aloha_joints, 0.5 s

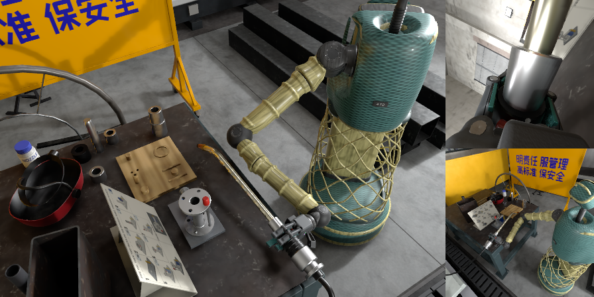R joints 52 46 105 103 -41 95 -2, 858 -344 122, 76 -61 24, 10 -25 -96, 48. Torso joints 606. Base. Camera 1506 -308 1226, -68 -21 -71, -24 97 -6
[0.914, 0.804, 1.832, 1.790, -0.721, 1.659, -0.028, 0.42, 0.606, 0.000, 0.000, 0.000]

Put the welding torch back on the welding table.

[0.862, 0.915, 1.920, 1.853, -0.462, 1.616, -0.085, 0.33, 0.607, 0.000, 0.000, 0.000]
